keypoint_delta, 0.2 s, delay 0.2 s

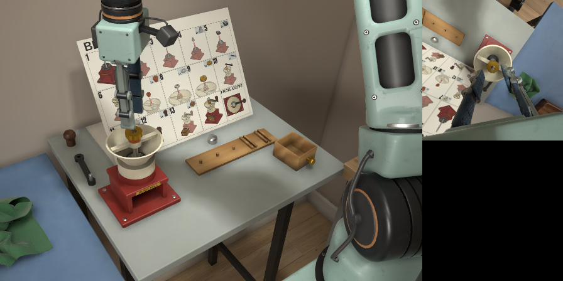R -128 447 650, 1 100 0, -15 0 -99, 42. Base. Camera 679, 3 62 79, 100 -5 0

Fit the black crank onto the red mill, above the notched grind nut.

R481487508463500495537500506 B500500500
